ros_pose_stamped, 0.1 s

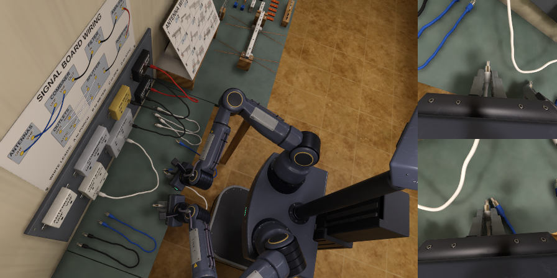R 529 20 838, 56 -12 -82, -20 -98 0, 12. L 513 161 876, 62 -8 -78, 26 -92 31, 12. Base. Camera 430 337 1985, 0 -43 -91, -94 -31 15
right_pose: {position: {x: 0.5287, y: 0.0198, z: 0.8385}, orientation: {x: 0.949, y: -0.095, z: 0.300, w: 0.031}}
right_gripper: {position: 0.0123}
left_pose: {position: {x: 0.5127, y: 0.1610, z: 0.8757}, orientation: {x: 0.926, y: 0.177, z: 0.316, w: 0.106}}
left_gripper: {position: 0.0123}
base: {forward: 0.0000, left: 0.0000, turn_left: 0.000}

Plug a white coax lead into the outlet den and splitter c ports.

right_pose: {position: {x: 0.5353, y: 0.0204, z: 0.8677}, orientation: {x: 0.949, y: -0.095, z: 0.300, w: 0.031}}
right_gripper: {position: 0.0001}
left_pose: {position: {x: 0.5194, y: 0.1616, z: 0.9039}, orientation: {x: 0.928, y: 0.171, z: 0.316, w: 0.102}}
left_gripper: {position: 0.0000}
base: {forward: -0.0002, left: 0.0001, turn_left: 0.000}
